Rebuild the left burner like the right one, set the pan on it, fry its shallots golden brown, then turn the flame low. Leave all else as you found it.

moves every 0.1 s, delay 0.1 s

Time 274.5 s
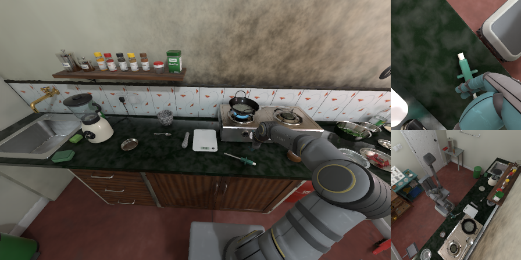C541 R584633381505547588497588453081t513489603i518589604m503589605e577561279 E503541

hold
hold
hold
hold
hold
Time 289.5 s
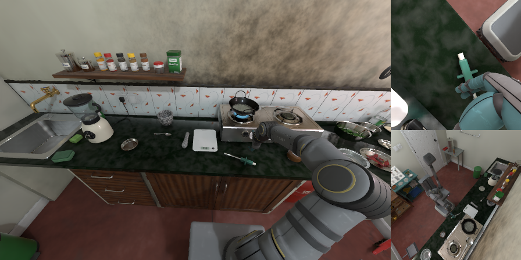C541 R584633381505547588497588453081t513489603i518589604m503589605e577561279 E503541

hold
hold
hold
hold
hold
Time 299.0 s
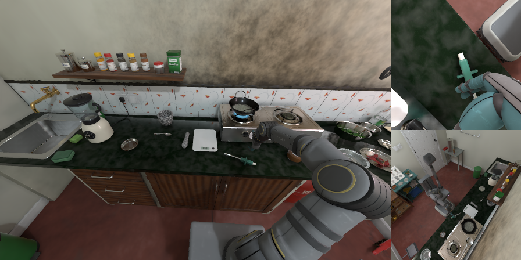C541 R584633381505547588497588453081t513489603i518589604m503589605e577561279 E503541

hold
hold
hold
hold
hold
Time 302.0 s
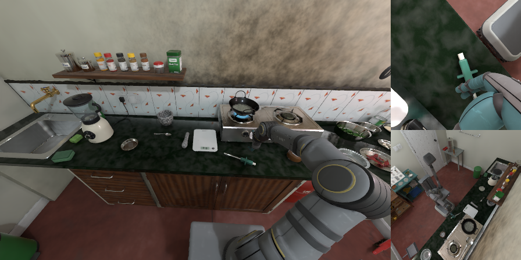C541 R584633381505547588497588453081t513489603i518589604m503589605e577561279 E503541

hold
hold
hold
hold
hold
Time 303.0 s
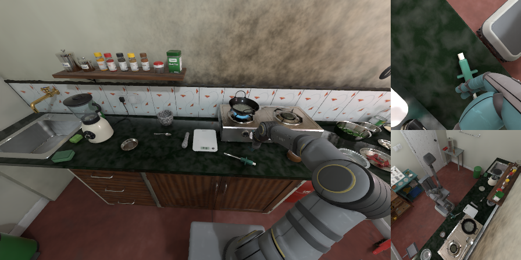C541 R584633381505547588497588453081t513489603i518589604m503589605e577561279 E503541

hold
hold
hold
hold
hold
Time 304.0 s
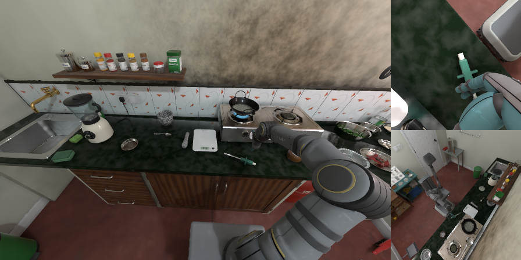C541 R584633381505547588497588453081t513489603i518589604m503589605e577561279 E503541

hold
hold
hold
hold
hold
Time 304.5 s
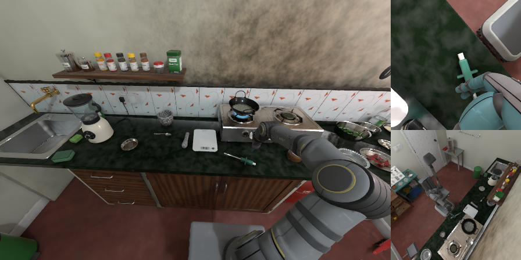C541 R584633381505547588497588453081t513489603i518589604m503589605e577561279 E503541

hold
hold
hold
hold
hold
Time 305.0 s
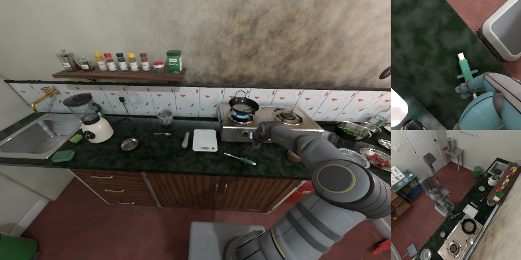C541 R584633381505547588497588453081t513489603i518589604m503589605e577561279 E503541

hold
hold
hold
hold
hold
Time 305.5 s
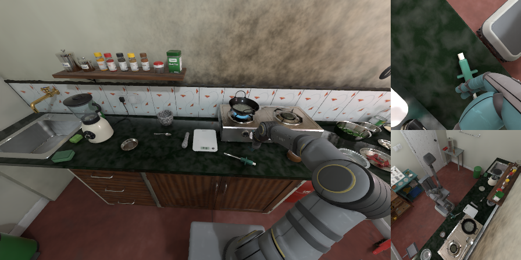C541 R584633381505547588497588453081t513489603i518589604m503589605e577561279 E503541

hold
hold
hold
hold
hold
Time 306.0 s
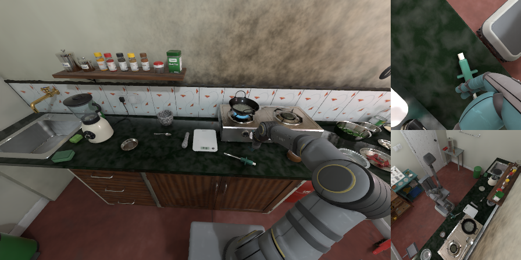C541 R584633381505547588497588453081t513489603i518589604m503589605e577561279 E503541

hold
hold
hold
hold
hold
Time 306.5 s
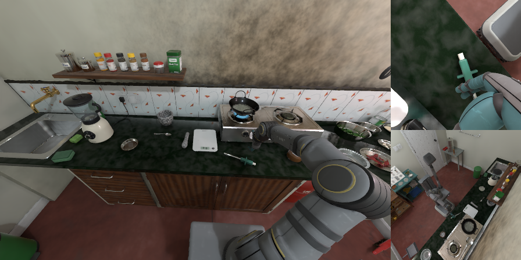C541 R584633381505547588497588453081t513489603i518589604m503589605e577561279 E503541

hold
hold
hold
hold
hold
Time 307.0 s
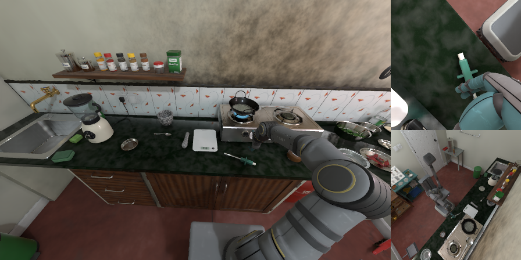C541 R584633381505547588497588453081t513489603i518589604m503589605e577561279 E503541

hold
hold
hold
hold
hold
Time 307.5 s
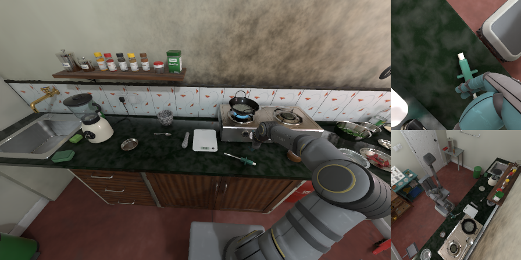C541 R584633381505547588497588453081t513489603i518589604m503589605e577561279 E503541

hold
hold
hold
hold
hold
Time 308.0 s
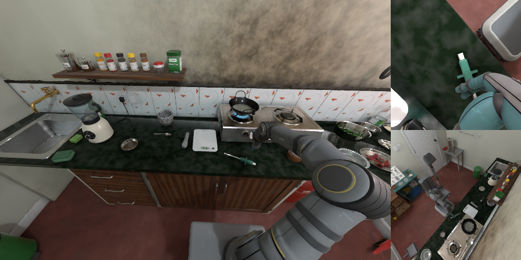C541 R584633381505547588497588453081t513489603i518589604m503589605e577561279 E503541

hold
hold
hold
hold
hold
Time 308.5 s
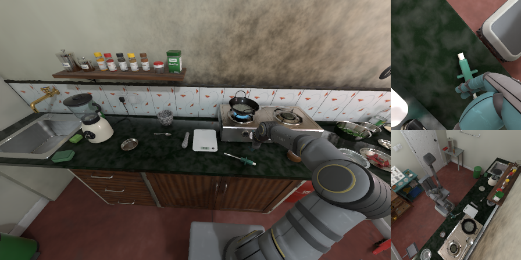C541 R584633381505547588497588453081t513489603i518589604m503589605e577561279 E503541

hold
hold
hold
hold
hold
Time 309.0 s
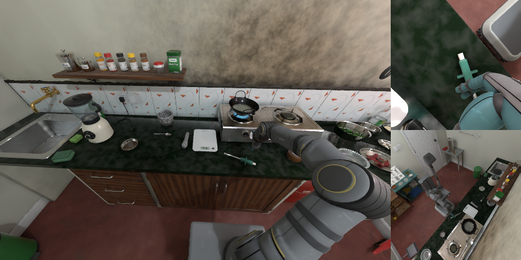C541 R584633381505547588497588453081t513489603i518589604m503589605e577561279 E503541

hold
hold
hold
hold
hold
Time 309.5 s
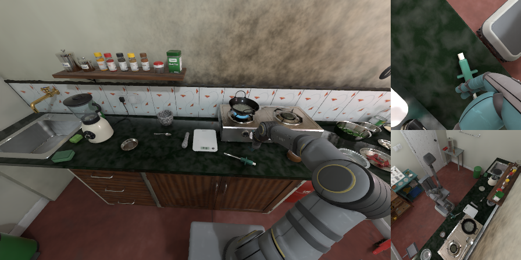C541 R584633381505547588497588453081t513489603i518589604m503589605e577561279 E503541

hold
hold
hold
hold
hold
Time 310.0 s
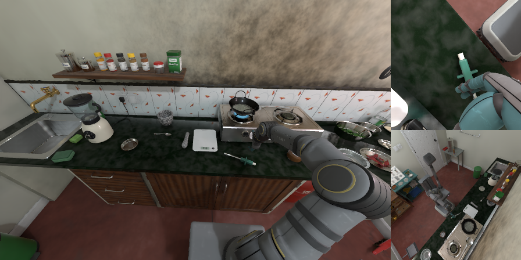C541 R584633381505547588497588453081t513489603i518589604m503589605e577561279 E503541

hold
hold
hold
hold
hold
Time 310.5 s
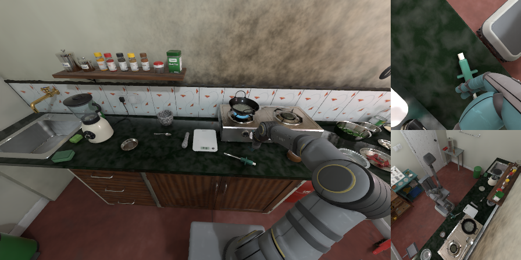C541 R584633381505547588497588453081t513489603i518589604m503589605e577561279 E503541

hold
hold
hold
hold
hold
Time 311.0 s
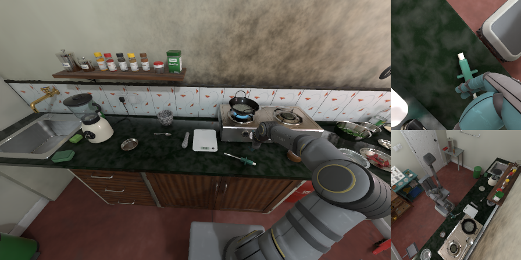C541 R584633381505547588497588453081t513489603i518589604m503589605e577561279 E503541

hold
hold
hold
hold
hold
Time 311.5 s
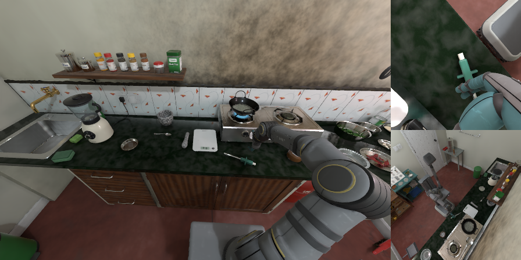C541 R584633381505547588497588453081t513489603i518589604m503589605e577561279 E503541

hold
hold
hold
hold
hold
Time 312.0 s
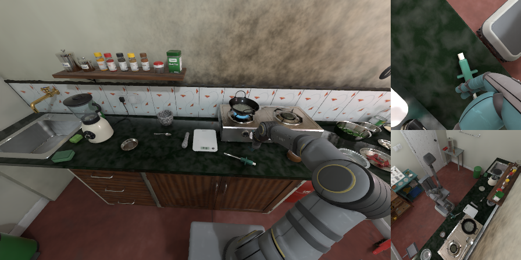C541 R584633381505547588497588453081t513489603i518589604m503589605e577561279 E503541

hold
hold
hold
hold
hold
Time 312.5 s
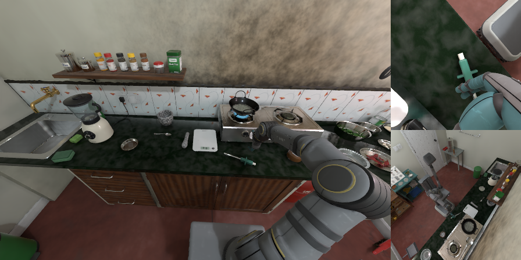C541 R584633381505547588497588453081t513489603i518589604m503589605e577561279 E503541

hold
hold
hold
hold
hold
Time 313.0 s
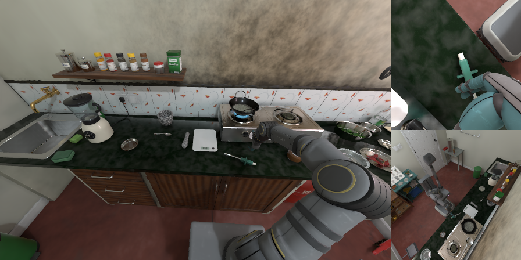C541 R584633381505547588497588453081t513489603i518589604m503589605e577561279 E503541

hold
hold
hold
hold
hold
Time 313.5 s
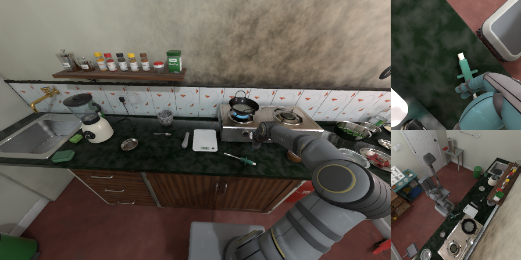C541 R584633381505547588497588453081t513489603i518589604m503589605e577561279 E503541

hold
hold
hold
hold
hold
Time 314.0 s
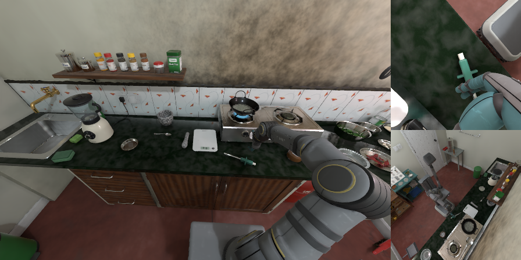C541 R584633381505547588497588453081t513489603i518589604m503589605e577561279 E503541

hold
hold
hold
hold
hold
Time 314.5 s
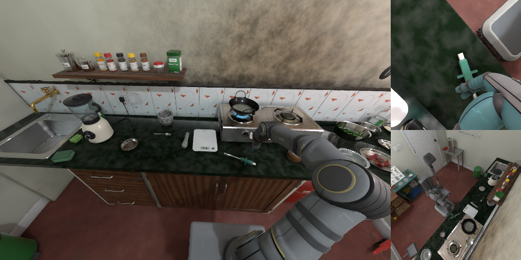C541 R584633381505547588497588453081t513489603i518589604m503589605e577561279 E503541

hold
hold
hold
hold
hold
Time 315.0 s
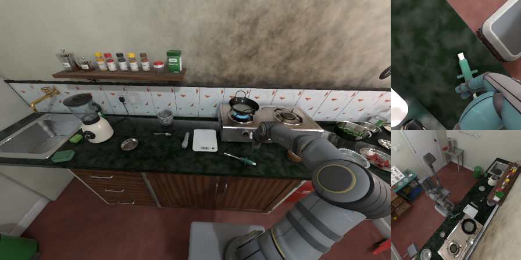C541 R584633381505547588497588453081t513489603i518589604m503589605e577561279 E503541

hold
hold
hold
hold
hold
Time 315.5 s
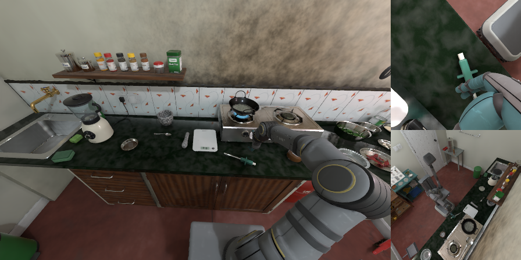C541 R584633381505547588497588453081t513489603i518589604m503589605e577561279 E503541

hold
hold
hold
hold
hold
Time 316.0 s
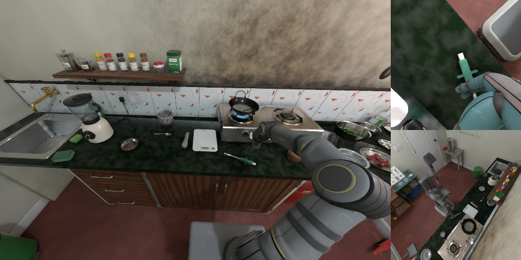C541 R584633381505547588497588453081t513489603i518589604m503589605e577561279 E503541

hold
hold
hold
hold
hold
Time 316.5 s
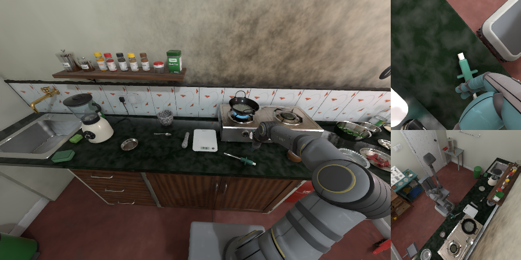C541 R584633381505547588497588453081t513489603i518589604m503589605e577561279 E503541

hold
hold
hold
hold
hold
